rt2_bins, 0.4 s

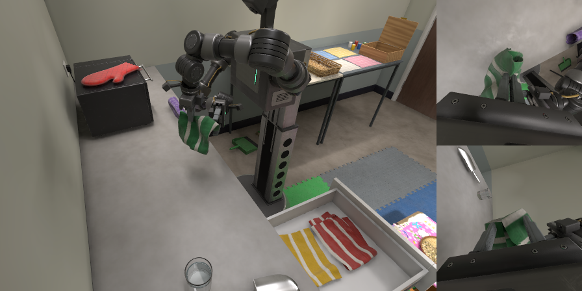R 414 240 1155, 58 82 0, 0 0 100, 58. L 501 204 1200, -1 -14 -99, -65 -76 11, 5. Camera 772 1011 1739, -34 -70 -63, -90 43 0

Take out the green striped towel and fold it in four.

0 128 128 128 128 128 128 139 128 128 128 128 128 128 248
